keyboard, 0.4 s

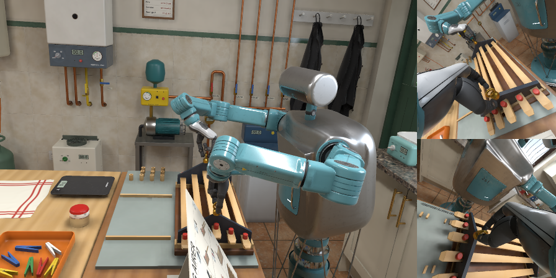R 19 482 1285, 0 100 0, 94 0 -33, 3, tips 15 34 125, 16 59 126, 6 44 75. L 52 484 886, 0 100 0, 20 0 -98, 21, tips 14 -22 124, 15 -72 125, 6 -44 74. Base. Camera 1516, 2 31 95, 100 -6 0

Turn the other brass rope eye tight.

L> d1 q45 x1
